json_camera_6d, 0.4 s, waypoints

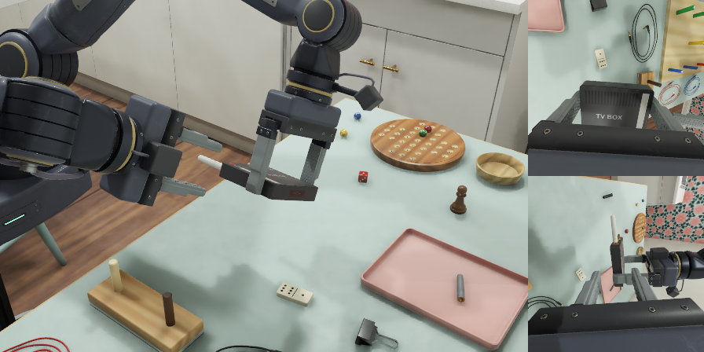R -76 -11 747, 62 18 77, 35 -93 -6, 48. L 23 13 814, -28 95 15, -63 -6 -77, 99. Camera 606, 0 -83 -55
{"right": {"position": [-0.076, -0.011, 0.747], "rotation": [-0.706, -0.306, 0.639, 0.350, -0.935, -0.060], "gripper": 0.048}, "left": {"position": [0.023, 0.013, 0.814], "rotation": [0.725, 0.307, -0.617, -0.631, -0.063, -0.773], "gripper": 0.099}}

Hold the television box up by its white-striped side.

{"right": {"position": [-0.067, -0.003, 0.752], "rotation": [-0.703, -0.300, 0.645, 0.313, -0.945, -0.098], "gripper": 0.048}, "left": {"position": [0.009, 0.013, 0.792], "rotation": [0.704, 0.305, -0.641, -0.634, -0.138, -0.761], "gripper": 0.090}}
